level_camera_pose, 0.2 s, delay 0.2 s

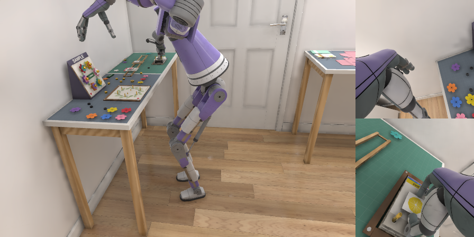R -166 516 1956, -5 100 1, 15 -1 99, 23, tips 16 21 106, 17 72 108, 6 45 63, -10 43 56. L -324 166 1012, 0 100 0, 99 0 13, 96, tips 15 12 123, 21 -106 124, 4 -106 125, -13 -107 122. Base. Camera 1346, -2 48 88, 100 5 0
R458629739495600501515499599023t500500500i500500500m500500500r500500500 L419542503500600500599500513096t500500500i500500500m500500500r500500500 B500500500

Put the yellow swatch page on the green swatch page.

R458629739495600501515499599029t499495500i499504500m500500501
